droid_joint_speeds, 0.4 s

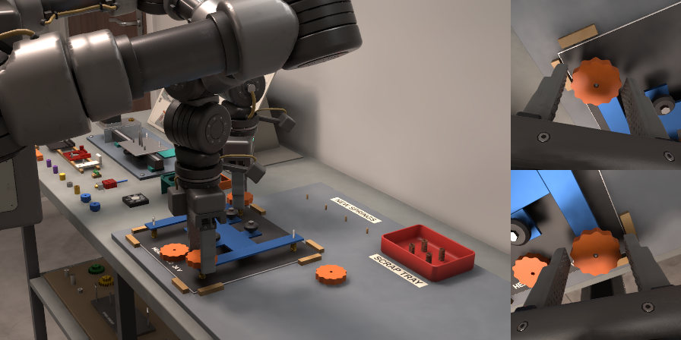R joints 103 11 -113 130 -66 -3 -150, 367 -102 914, 0 0 -100, -7 -100 0, 56. L joints 99 11 -110 97 -71 7 147, 512 91 914, 0 0 -100, -46 -89 0, 56. Torso joints 741. Camera 15 -1104 1456, 38 86 -36, 91 -41 -1

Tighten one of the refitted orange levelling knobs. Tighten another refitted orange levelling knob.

[0.00, 0.00, 0.00, -0.01, 0.00, 0.00, -0.02, 0.66, 0.00, 0.00, 0.00, 0.00, 0.00, -0.01, 0.00, 0.66, 0.000]
